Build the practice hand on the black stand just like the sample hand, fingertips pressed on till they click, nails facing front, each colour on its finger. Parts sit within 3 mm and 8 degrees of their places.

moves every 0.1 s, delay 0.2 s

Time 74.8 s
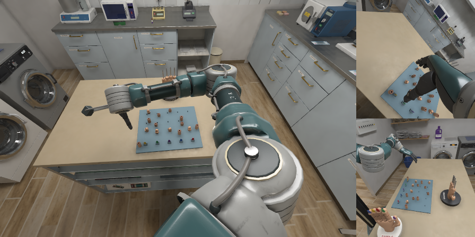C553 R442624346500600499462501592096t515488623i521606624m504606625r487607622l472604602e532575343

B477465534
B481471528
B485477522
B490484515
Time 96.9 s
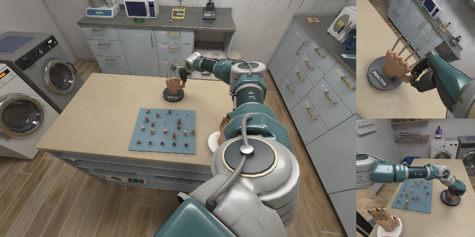C553 R505645436499600505472495596010t515534624i524559625m506558625r490543556l478542551e552571340

Rt501509497i499495498m500496498
Rt500503499i500498499m500499499
Rt500499500i500501500m500501500
Rt500499500i500501500m500501500
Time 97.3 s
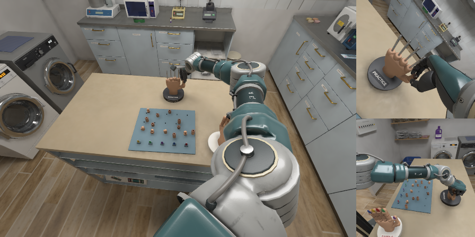C553 R505645436499600505472495596011t515533624i524559625m506558625r490543556l478542551e552571340

R500498497t500498500i500502500m500502500
Rt500498500i500502500m500503500
Rt500495500i500505500m500507500r500499501l500499501
Rt500496500i500505500r500497503
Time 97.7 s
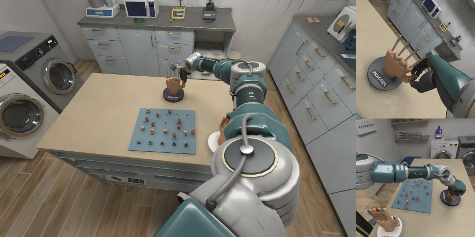C553 R505645436499600505472495596016t515531624i524561625m506561625r490543556l478542551e552571340

Rr500498506l500498505
R499498498i500502501l500499503
R499492497r500500503l501499505
R499485497r500500502l501499504
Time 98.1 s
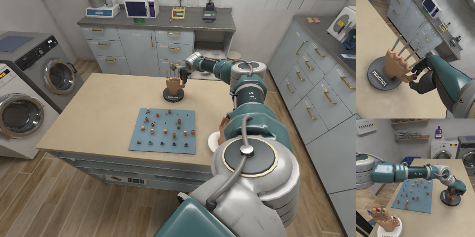C553 R505645436499600505472495596024t515527624i524566625m506567625r490540560l478540554e552571340

R500471496r500500502l501499504
R500459494r500500502l500500502
R499451489r500500502
R497453484r500500502
